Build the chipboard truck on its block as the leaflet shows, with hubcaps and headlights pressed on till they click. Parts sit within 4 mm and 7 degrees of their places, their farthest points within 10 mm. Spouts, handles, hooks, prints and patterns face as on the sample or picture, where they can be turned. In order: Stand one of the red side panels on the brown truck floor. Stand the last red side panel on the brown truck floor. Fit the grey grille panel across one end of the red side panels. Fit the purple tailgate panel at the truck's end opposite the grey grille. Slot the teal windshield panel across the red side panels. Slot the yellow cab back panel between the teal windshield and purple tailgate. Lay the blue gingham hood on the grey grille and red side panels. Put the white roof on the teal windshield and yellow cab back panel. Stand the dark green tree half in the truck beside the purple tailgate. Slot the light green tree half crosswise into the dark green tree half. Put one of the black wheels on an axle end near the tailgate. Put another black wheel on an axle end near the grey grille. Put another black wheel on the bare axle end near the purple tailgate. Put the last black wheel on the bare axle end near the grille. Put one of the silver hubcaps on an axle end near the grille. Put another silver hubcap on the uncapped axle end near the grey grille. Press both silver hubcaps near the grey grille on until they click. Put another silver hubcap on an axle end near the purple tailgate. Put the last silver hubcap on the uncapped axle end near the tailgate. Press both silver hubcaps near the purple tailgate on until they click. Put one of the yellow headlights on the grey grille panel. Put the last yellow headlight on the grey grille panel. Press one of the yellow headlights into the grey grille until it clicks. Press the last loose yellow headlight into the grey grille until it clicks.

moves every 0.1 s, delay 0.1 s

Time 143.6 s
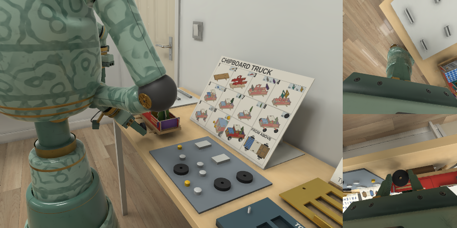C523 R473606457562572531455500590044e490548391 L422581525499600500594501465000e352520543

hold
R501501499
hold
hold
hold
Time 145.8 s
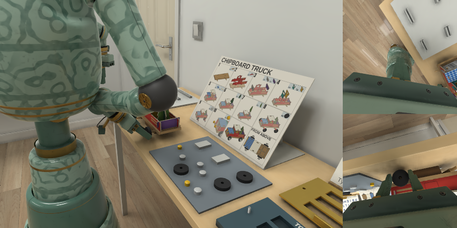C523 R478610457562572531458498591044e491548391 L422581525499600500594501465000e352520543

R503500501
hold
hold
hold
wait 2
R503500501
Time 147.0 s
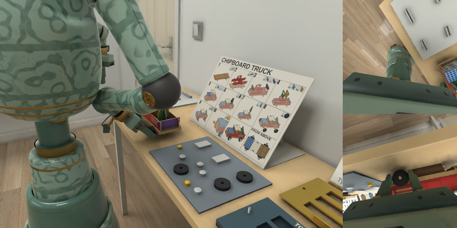C523 R481610459562572531459497591044e493547391 L422581525499600500594501465000e352520543

hold
hold
hold
R498499499
R490494496
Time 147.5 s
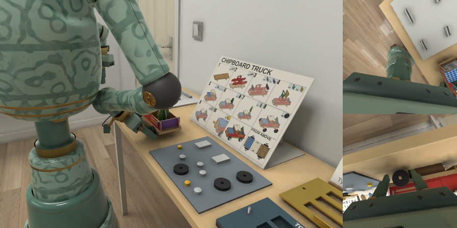C523 R481610459562572531459496591058e493547391 L422581525499600500594501465000e352520543

R484489489499500501500e495502493
R493488475493499507500
R508490461486499513500
R522495450482498518500e539466468
R529499443479497521503e547454469
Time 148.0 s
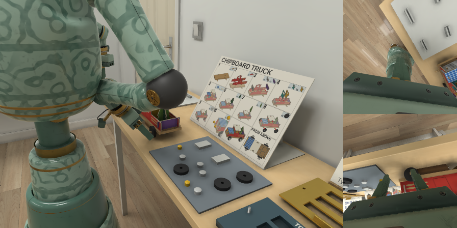C523 R480605447551583522457503590058e496543384 L422581525499600500594501465000e352520543

R532500441478497523500e547444470
R533499443478497524503
R536497445479497525500
R538496448480497526500
R542495451481496527500
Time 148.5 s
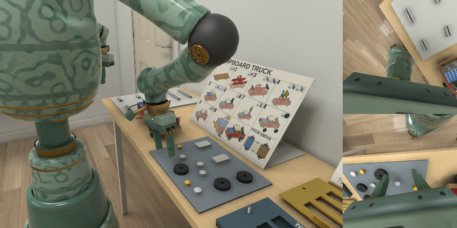C523 R497605417510599489446515583062e517516368 L422581525499600500594501465000e352520543

R544493455482496528500
R547492460483497528500
R548491463484498528500
R547491466486498527500
R543492471488498525500
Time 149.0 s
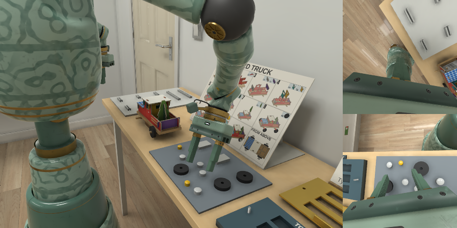C523 R520601394464584460434508575062e522504367 L422581525499600500594501465000e352520543

R529499482492499517500
R514507491496499508500
R505509496
R502507498
hold
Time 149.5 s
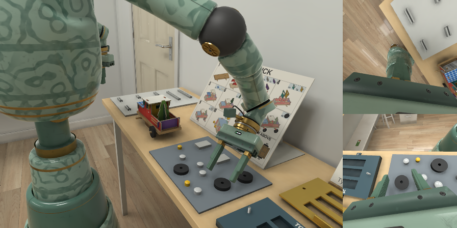C523 R531603387448570452432500573062e523513378 L422581525499600500594501465000e352520543

R500501500500500500500
hold
hold
R500500500
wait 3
R503507502
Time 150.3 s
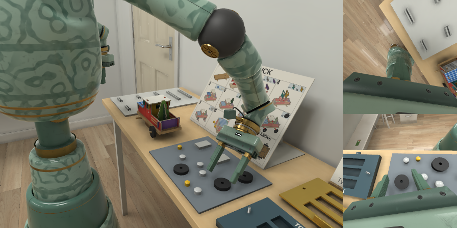C523 R531604387448570452432500573062e522514379 L422581525499600500594501465000e352520543

R505515503
R503516503500499500500
R501513501
R500507500
hold
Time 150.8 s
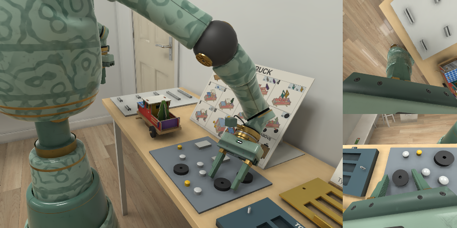C523 R532611388448570451431500573062e521519384 L422581525499600500594501465000e352520543

R500500500
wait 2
R499500500500500500460
R500500500500500500460
R500499500500500500460
R500499500500500500490
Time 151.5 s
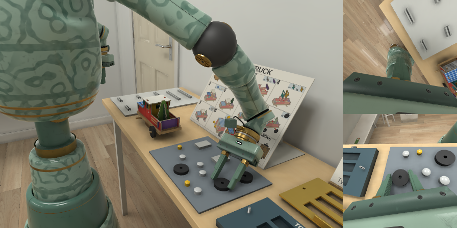C523 R532611388448570451431500573044e521520385 L422581525499600500594501465000e352520543

R500500500500500500490
R500500500500500500490
hold
hold
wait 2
R499490500
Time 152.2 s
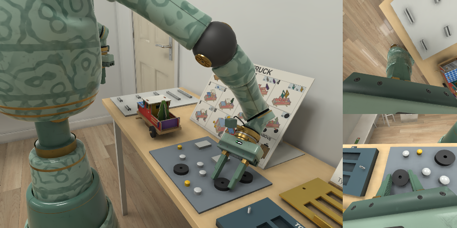C523 R532611388448570451431500573044e521520385 L422581525499600500594501465000e352520543

R498479500500500499500
R493471504501501497500
R484470509503501494500
R469482519506501488500
R455497529509502483500
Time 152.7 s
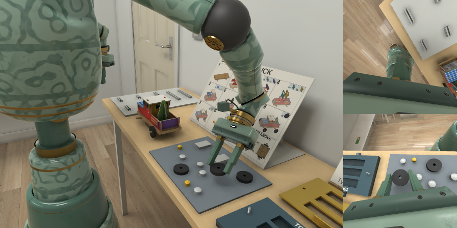C523 R528599391455576453432504573044e523509375 L422581525499600500594501465000e352520543

R448505534511502481500
R448506535512503480500
R449506537512503480500
R450506539513503480500
R453505543513503480500
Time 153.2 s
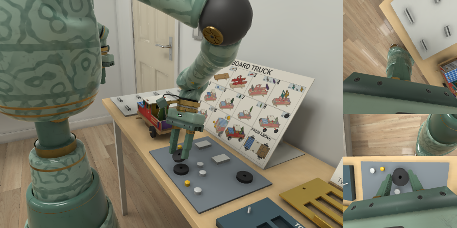C523 R501601410485595471438514577044e522506367 L422581525499600500594501465000e352520543

R456504546514503480500
R460503550514503480500e485544534
R463502553515503480500e479547540
R467502556515503481500
R470502558515502482500
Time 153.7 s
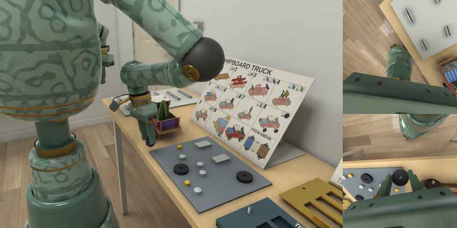C523 R479603436519598495448514584044e515527382 L422581525499600500594501465000e352520543

R473501560515502483500
R475500561515502483500e457532544
R476500562516502483500e452528540
R476500562516502484500e445525532
R477499559515501485500e448517532
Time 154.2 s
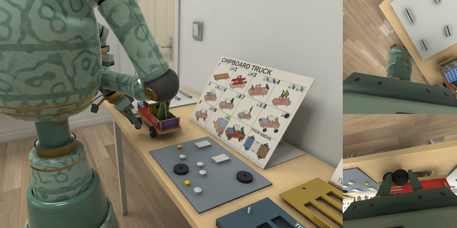C523 R466603468549585518456506590044e492547405 L422581525499600500594501465000e352520543

R480500552514501487500e456509532
R488505536510500491500e473502524
R497510520505499495500
R503510508
R503508501
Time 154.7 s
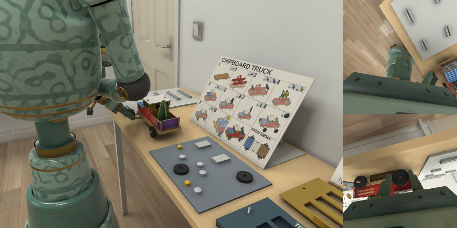C523 R459606489563571531458497591044e473552420 L422581525499600500594501465000e352520543

hold
hold
hold
R501500500
hold
hold
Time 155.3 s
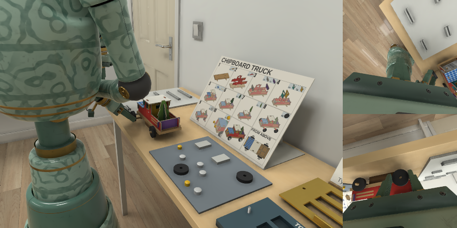C523 R460607489563571531458498591044e473551420 L422581525499600500594501465000e352520543

hold
R500504499
R500508498499500501500
R501507499
R502504500500499501500
R502501500
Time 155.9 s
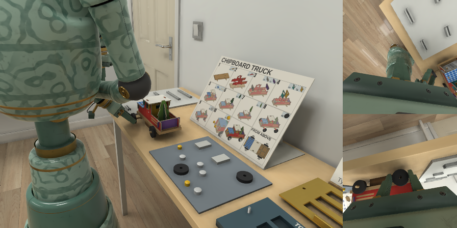C523 R460610488562572531458498591044e473551421 L422581525499600500594501465000e352520543

R502500500
R501500501
R501500501
R501500500
hold
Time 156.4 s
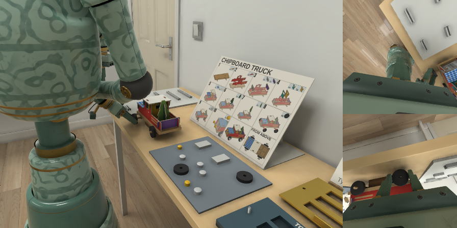C523 R461610489562572531457498590044e474551421 L422581525499600500594501465000e352520543

R502500500
R502499500
R502500500
R502500501
R503500501
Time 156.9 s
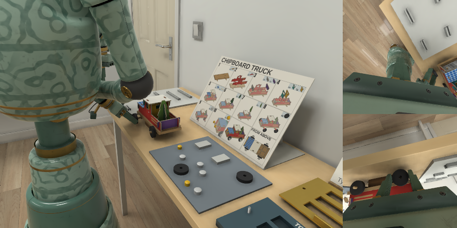C523 R461610489562572532457497590044e475551421 L422581525499600500594501465000e352520543

R503500501
hold
R501500500
hold
hold
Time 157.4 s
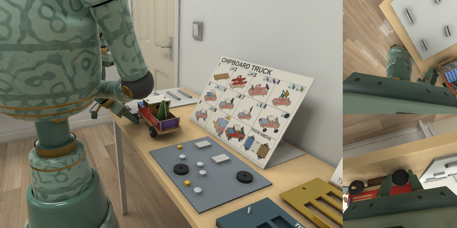C523 R462610489562572531457497590044e475551421 L422581525499600500594501465000e352520543

hold
R504500501
R507500503500501501500
R508501504
R507501503
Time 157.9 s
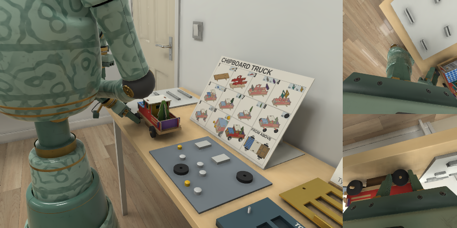C523 R464610490561573531458497591044e476550421 L422581525499600500594501465000e352520543

hold
R502500500500500500514
hold
R501500500
R500500500
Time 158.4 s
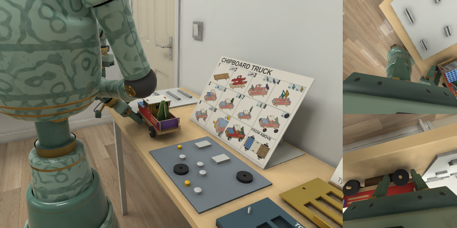C523 R465610491561573531458497590057e477550421 L422581525499600500594501465000e352520543

R498499499
R488497494e494502499
R480496486e491505493
R491495469500498500500e505505476
R508495452499496500500e523502459
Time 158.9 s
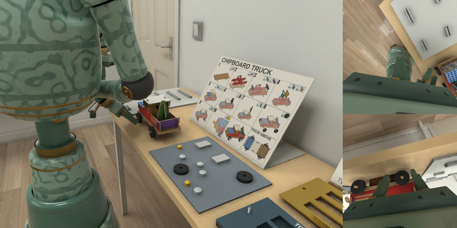C523 R460609487561573531457497590057e475551420 L422581525499600500594501465000e352520543

R519495443499495500500e531497448
R523495440500495500503e531493442
R524494440500494499500e533486445
R526494440499494499500e536478451
R529494442499495499500e538471457
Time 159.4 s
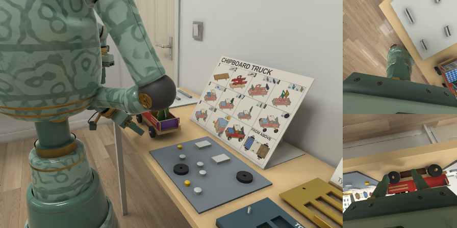C523 R470606457558573537448498585060e490548394 L422581525499600500594501465000e352520543

R533495443500495499500e538464460
R536494446500494499500e537459463
R539494448499494499500e534454466
R541494451499494499500e529451468
R543493452499494499500e523448469
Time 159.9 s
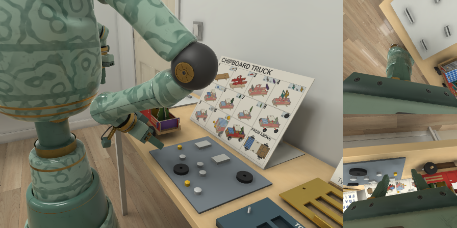C523 R489602428554572543439499579060e510528373 L422581525499600500594501465000e352520543

R542493455500495499500e517450471
R538495460500495499500e510457476
R526502472
R513509486500498500500
R505510495
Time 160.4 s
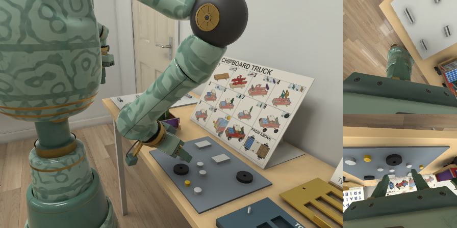C523 R507601408551571548432500573060e517506359 L422581525499600500594501465000e352520543

R501507499
hold
R499501500
hold
hold
hold
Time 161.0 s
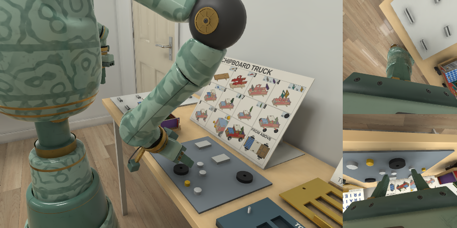C523 R507604407551571548432500573060e517507360 L422581525499600500594501465000e352520543

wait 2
R501508500500500499500
R501515500
R500515500
R500511500
R500506499
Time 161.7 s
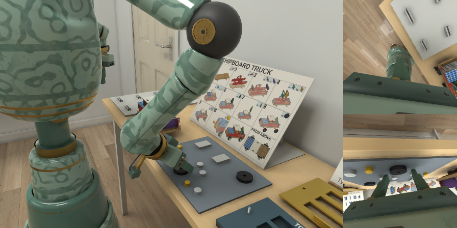C523 R508609408552571548432500573060e516511362 L422581525499600500594501465000e352520543

hold
hold
R499499500500500500460
R500499500500500500460
R500500500500500500460
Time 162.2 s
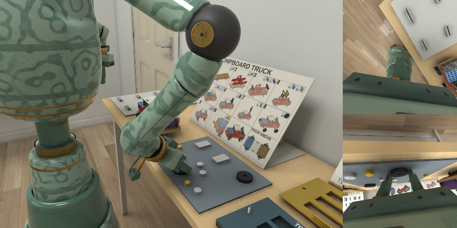C523 R507610407552571548432500573044e516512362 L422581525499600500594501465000e352520543

R500500500500500500490
R499500500500500500490
R500500500500500500490
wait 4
R500491500
R500483500498501503500
R501487499491501513500
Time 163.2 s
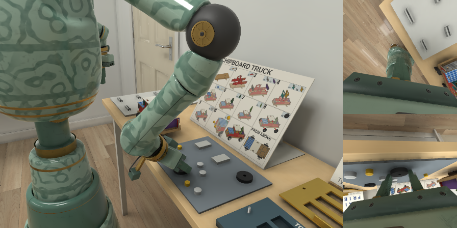C523 R508609407552571548432500573044e516511362 L422581525499600500594501465000e352520543

R501495498484502523500
R500498499481502527500
R499499499482502526500
R498498499483502525500
R498498499483502523500
